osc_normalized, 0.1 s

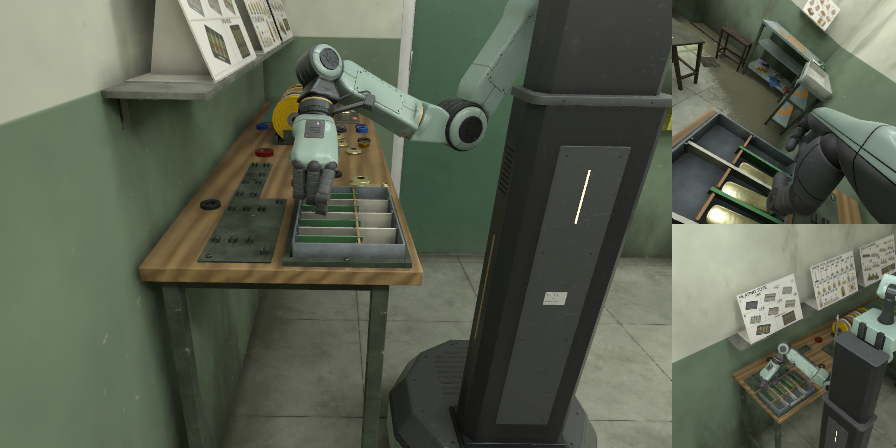R -223 492 82, 0 0 -100, -100 5 0, 23, tips 22 27 129, 22 86 131, 8 52 89, -14 48 80. Base. Camera -980 474 407, 90 -1 -43, 0 -100 2

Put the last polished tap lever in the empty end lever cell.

[0.000, 0.000, 0.000, 0.000, 0.000, 0.000, 0.60, 0.000, 0.000, 0.000, 0.000, 0.000, 0.000, 0.000, 0.000, 0.000, 0.000, 0.000, 0.000, -0.099, 0.000, 0.002]
